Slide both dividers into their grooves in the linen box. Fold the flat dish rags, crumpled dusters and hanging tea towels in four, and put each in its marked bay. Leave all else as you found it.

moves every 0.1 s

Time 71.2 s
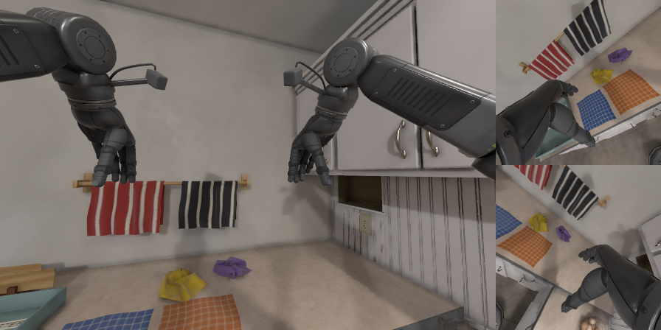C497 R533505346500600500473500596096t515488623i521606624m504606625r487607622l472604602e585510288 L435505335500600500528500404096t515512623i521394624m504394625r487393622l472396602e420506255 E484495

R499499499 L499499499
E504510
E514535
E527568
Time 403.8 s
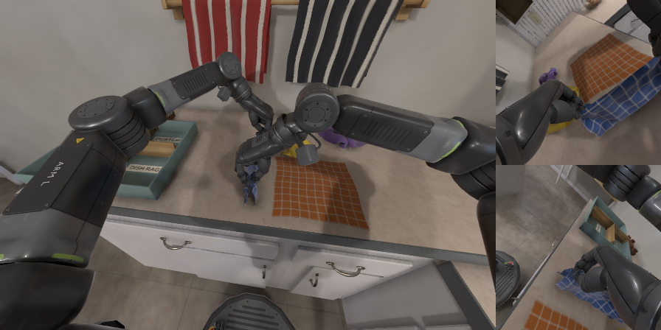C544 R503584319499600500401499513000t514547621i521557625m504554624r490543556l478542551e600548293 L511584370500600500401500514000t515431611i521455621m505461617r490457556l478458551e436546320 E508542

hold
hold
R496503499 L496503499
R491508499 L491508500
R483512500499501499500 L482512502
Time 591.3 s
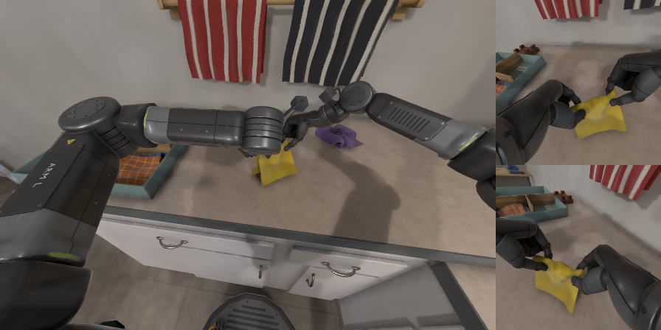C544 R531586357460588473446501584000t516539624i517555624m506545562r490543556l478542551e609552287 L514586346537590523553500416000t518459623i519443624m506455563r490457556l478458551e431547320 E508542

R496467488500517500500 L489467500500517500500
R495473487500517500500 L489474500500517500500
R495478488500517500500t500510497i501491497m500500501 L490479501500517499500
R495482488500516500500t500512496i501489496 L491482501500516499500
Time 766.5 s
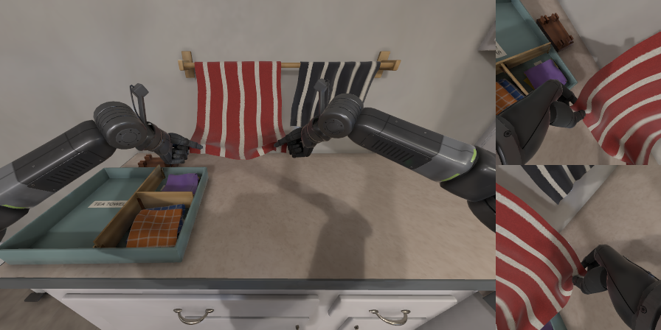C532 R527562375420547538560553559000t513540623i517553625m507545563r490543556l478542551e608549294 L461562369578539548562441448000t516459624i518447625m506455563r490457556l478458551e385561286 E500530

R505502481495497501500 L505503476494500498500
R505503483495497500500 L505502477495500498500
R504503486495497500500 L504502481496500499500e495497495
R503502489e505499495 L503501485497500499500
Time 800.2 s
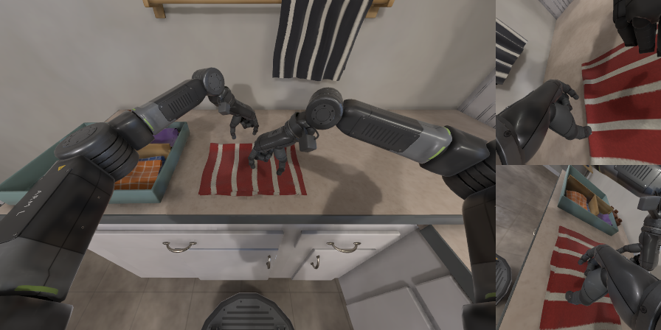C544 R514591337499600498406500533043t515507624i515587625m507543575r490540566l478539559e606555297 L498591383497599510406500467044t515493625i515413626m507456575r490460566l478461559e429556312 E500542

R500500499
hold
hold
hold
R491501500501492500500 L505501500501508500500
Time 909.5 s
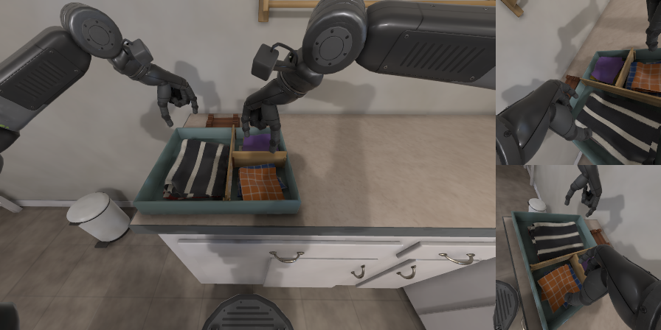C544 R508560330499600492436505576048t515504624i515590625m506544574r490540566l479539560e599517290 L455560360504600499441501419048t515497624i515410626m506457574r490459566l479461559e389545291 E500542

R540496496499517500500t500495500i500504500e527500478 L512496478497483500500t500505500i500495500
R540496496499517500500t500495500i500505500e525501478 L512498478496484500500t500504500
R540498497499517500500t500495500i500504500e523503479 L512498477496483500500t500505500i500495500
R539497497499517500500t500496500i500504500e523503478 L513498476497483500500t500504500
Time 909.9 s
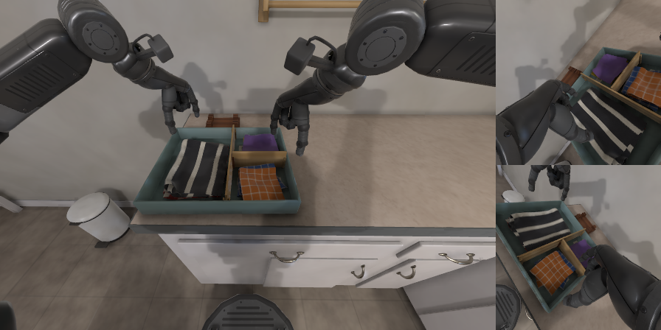C544 R523559329496600491455506589057t515498624i515596625m506544574r490540566l479539560e609517281 L459559352504600496461498408057t515502624i515404626m506457574r490459566l479461559e389542290 E500542

R539498497499517500500t500496500i500504500e521504479 L514497475497483499500t500505500i500495500
R539498497499517500500t500496500i500504500e520505479 L514498474497483499500
R538498497499517500500t500496500i500504500e518506480 L513498474497483499500t500504499i500496499
R536498498499516500500t500497499i500503499e516507482 L513499474497484500500
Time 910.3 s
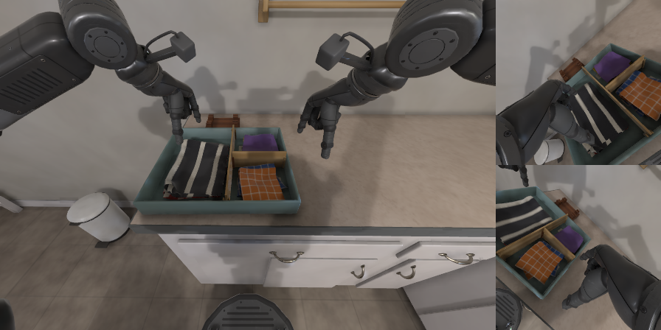C544 R539558329493599491479507597066t515492624i515601625m506544574r490540566l479539560e617519273 L465559341507600493486494401065t515508624i515398625m506457574r490459566l479461559e390538290 E500542

R531499498499514499500t500497499i500503499e512505485 L511498478497486500500t500503499i500497499
R525499499499511499500 L509498482498490500500
R516499499499507499500 L505499488499493500500
hold
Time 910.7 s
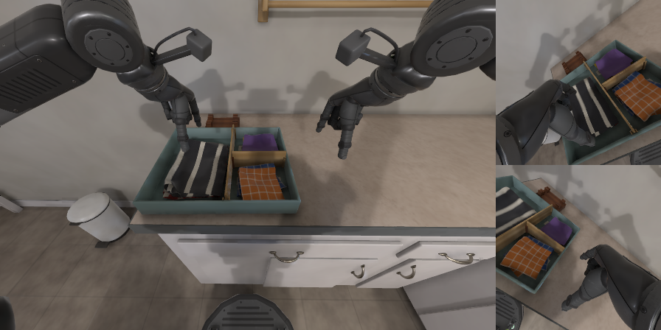C544 R548558328492599491492509599069t515490624i515603625m506544574r490540566l479539560e621521268 L468558335508599492499492400069t515510623i515396624m506457574r490459566l479461559e392535291 E500542

L500500498
R499499500500501500500
hold
R500499499500500500500
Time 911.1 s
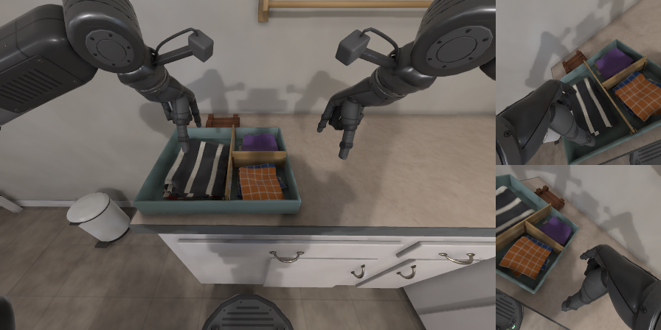C544 R548558329492599491493509599069t515489623i515603624m506544574r490540566l479539560e621521268 L468559335508599492499492400069t515510623i515396624m506457574r490459566l479461559e392534291 E500542

hold
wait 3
R498499499 L499499499
R498499500
hold
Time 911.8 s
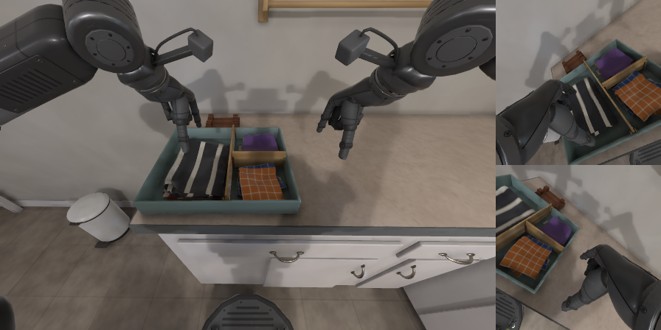C544 R548558328492599491493509599069t515489623i515603624m506544574r490540566l479539560e621521268 L468559335508599492499492400069t515510623i515396624m506457574r490459566l479461559e392534291 E500542

hold
hold
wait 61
B500497500
B500490500
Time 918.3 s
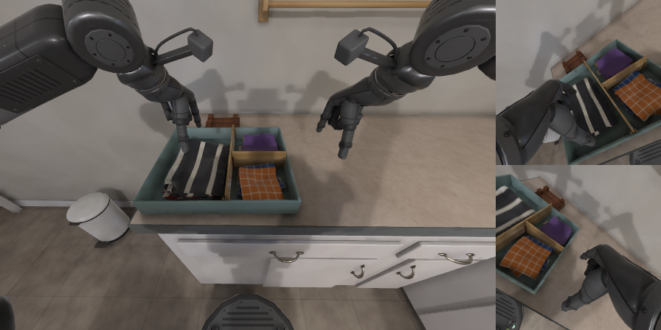C544 R548558329492599491493509599069t515489623i515603624m506544574r490540566l479539560e621521268 L468559335508599492499492400069t515510623i515396624m506457574r490459566l479461559e393534291 E500542

B500480500
L504499499500500500500 B499469499
B499460499
B499453499
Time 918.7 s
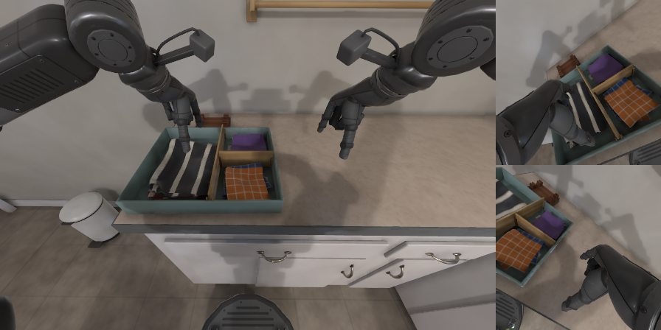C544 R549558329492599491493509599069t515489623i515603624m506544574r490540566l479539560e620521268 L469559335508599492499492400069t515510623i515396624m506457574r490459566l479461559e391534291 E500542

B499446499
L498499500 B499441498
B499439498
B499437498
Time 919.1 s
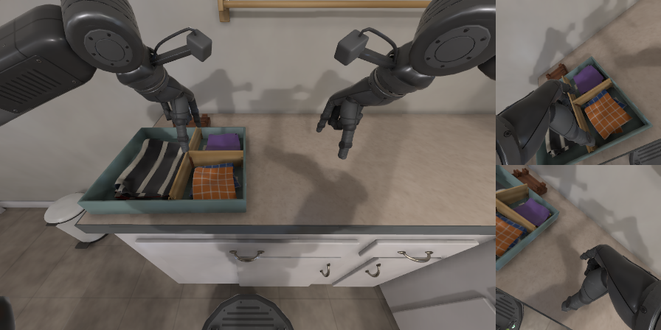C544 R548558329492599491493509599069t515489623i515603624m506544574r490540566l479539560e618521268 L468559335508599492499492400069t515510623i515396624m506457574r490459566l479461559e389535291 E500542

B499437499
B499440499
R498499499 B499444499
B499450499
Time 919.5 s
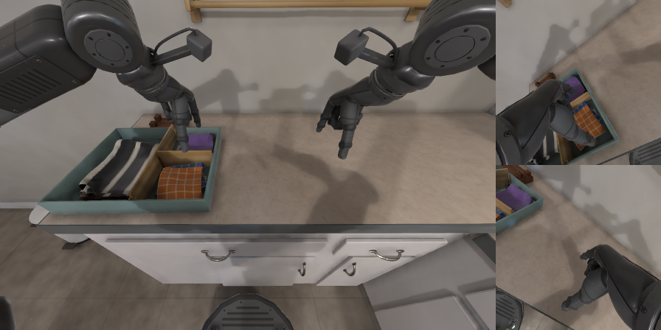C544 R547558329492599491493509599069t515489623i515603624m506544574r490540566l479539560e620521268 L468558335508599492499492400069t515510623i515396624m506457574r490459566l479461559e391535291 E500542

L496500499 B499456499
B500465499
B500475499
B500485499
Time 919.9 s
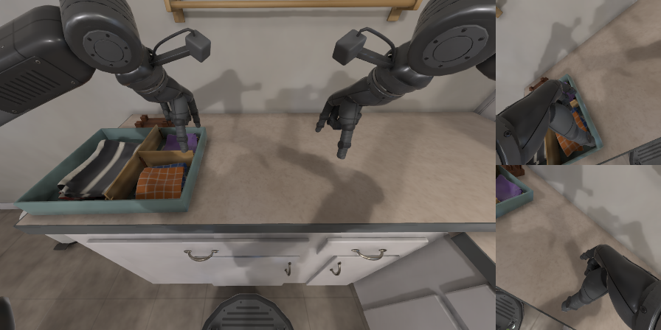C544 R547558329492599491493509599069t515489623i515603624m506544574r490540566l479539560e618521269 L467559335508599492499492400069t515510623i515396624m506457574r490459566l479461559e389535290 E500542

hold
hold
hold
hold
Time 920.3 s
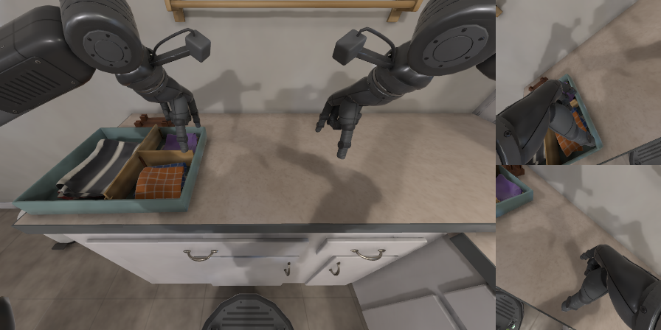C544 R547558329492599491492509599069t515489623i515603624m506544574r490540566l479539560e621521269 L467559335509599492499492400069t515510623i515396624m506457574r490459566l479461559e392535291 E500542

hold
hold
hold
hold
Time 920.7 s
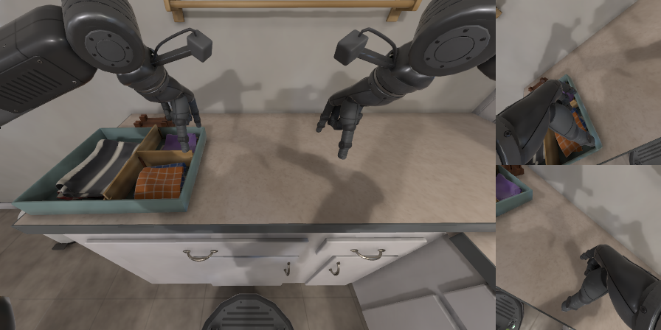C544 R548558329492599491493509599069t515489623i515603624m506544574r490540566l479539560e620521268 L468559335508599492499492400069t515510623i515396624m506457574r490459566l479461559e392535291 E500542

hold
hold
hold
L497499499500501499500t500497501i500503501
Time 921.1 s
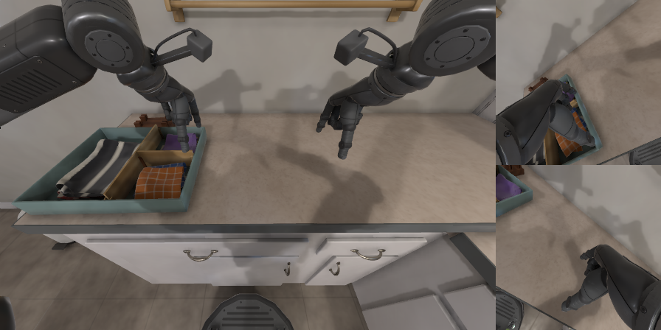C544 R548558329492599491493509599069t515489623i515603624m506544574r490540566l479539560e621521268 L468559335508599492499492400069t515510623i515396624m506457574r490459566l479461559e392535291 E500542

L493500498501503498500t500496501i500504501
L488501497501505497500i500503501
L485501497501506497500t500495500i500504500
L483502497501507496500t500495501i500505501
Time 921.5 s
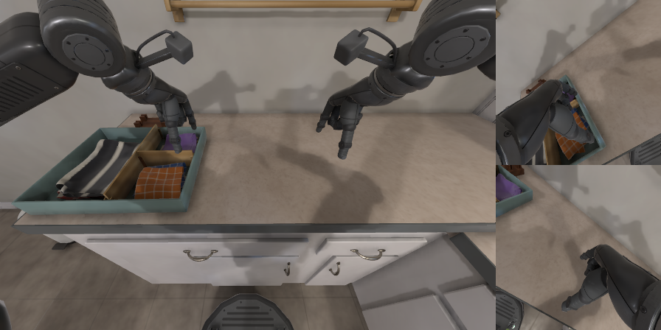C544 R548558329492599491493509599069t515489623i515603624m506544574r490540566l479539560e621521268 L463559334511599492492493401061t515505624i515402625m506457574r490459566l479461559e388538287 E500542

L484504497501508496500t500490502i500511502m500500498r500500498l500500498
L484507497500508496500t500497500i500503500m500500501r500500501l500501500
L484507497500508496500t500496500i500503500m500499500r500501500
L484509497500508496500t500504499i500495499m500500501r500500501l500500501
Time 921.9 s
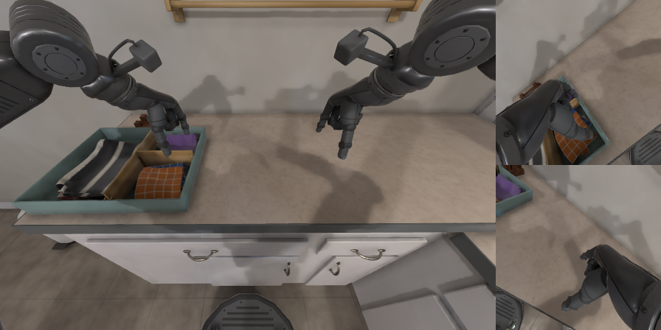C544 R548558329492599491493509599069t515489623i515603624m506544574r490540566l479539560e621521268 L457562333516598491481494402052t515499625i515407626m506456574r490460566l479461559e381543281 E500542

L485510497501507496500t500498499i500502499
L486511497501507495500i500502499
L486512497500508495500t500494500i500505500
L486513497500508496500t500495500i500505500
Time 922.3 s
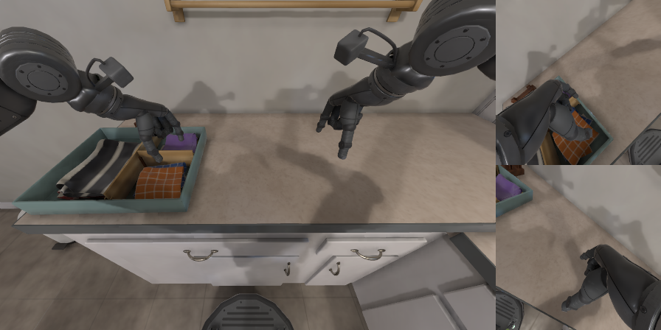C544 R548558329492599491493509599069t515489623i515603624m506544574r490540566l479539560e621521269 L452567332521597490471496404048t515496624i515410625m506457574r490460566l479461559e375549274 E500542

L487514497500508496500t500495500i500505500
L488515497500507496500t500496500
L489516498500507496500t500496500i500505500
L489516498500508496500t500496500i500505500
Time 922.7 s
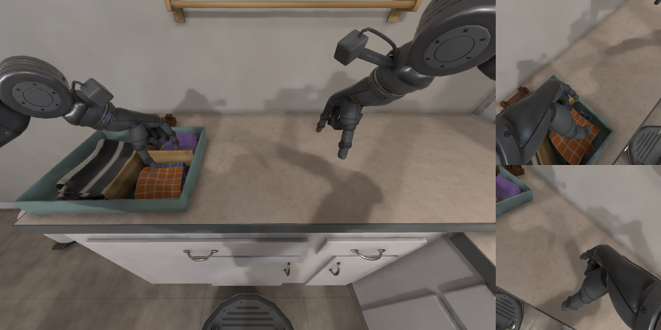C544 R548558329492599491493509599069t515489623i515603624m506544574r490540566l479539560e621521269 L448573331525596488461498408040t515491624i515416625m506457574r490460566l479461559e371553267 E500542

L489517498500508496500t500494500i500507500
L490518498500508496500t500496500
L491520498500508496500t500494500i500505500
L491525498499509496500t500491500i500505500
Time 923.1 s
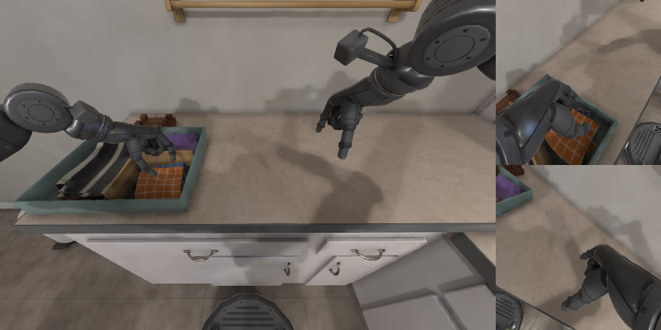C544 R548558329492599491493509599069t515489623i515603624m506544574r490540566l479539560e621521269 L444580331528595485451500413031t515485624i515422625m506457574r490460566l479461559e369557262 E500542

L491529498498509496500t500490500i500505500
L492533499497507496500t500496500i500505500
L495534499498505497500t500497500i500505500
L497534499t500499500i500502500
